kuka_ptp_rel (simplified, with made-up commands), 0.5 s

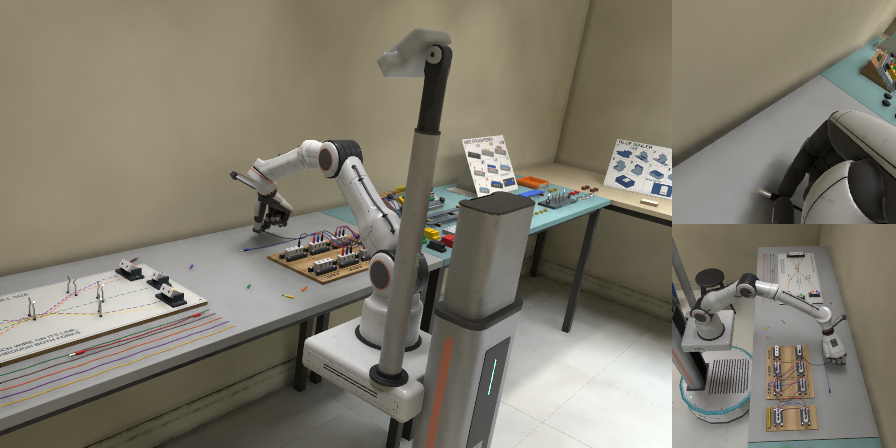R joints 12 47 69 -55 52 77, 817 -252 21, 17 5 -98, 27 -96 0, 0, tips 24 55 154, 26 76 157, 9 62 96, -14 59 86, -30 57 78. Torso joints 414. Base. Camera -766 1263 785, 61 -73 -31, -74 -66 12

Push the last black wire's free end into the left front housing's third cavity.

PTP_REL {A1 -0.69, A2 -5.41, A3 1.13, A4 -0.51, A5 7.39, A6 -15.80}
SET_middle({middle_x 0.2, middle_y 1.1, middle_z -5.3})
SET_ring({ring_x -0.4, ring_y 2.4, ring_z -4.4})
SET_little({little_x -0.9, little_y 1.2, little_z -2.9})
